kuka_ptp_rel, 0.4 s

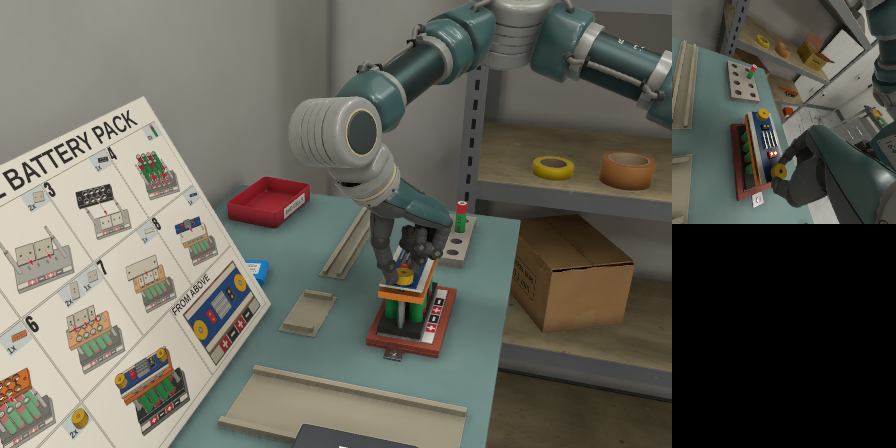R joints 108 15 -109 91 120 -111 -159, 449 -40 105, -1 0 -100, -64 -77 0, 8, tips 15 31 124, 16 62 126, 7 45 62, -10 43 56, -22 42 51. Torso joints 627. Base. Camera 289 666 517, 30 -85 -44, -94 -33 0

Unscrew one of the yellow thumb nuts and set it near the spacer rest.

PTP_REL {A1 1.80, A2 -0.76, A3 -1.70, A4 0.18, A5 0.86, A6 0.83, A7 -1.95}
GRIP(0.0)
SET_torso({t1 1.1})
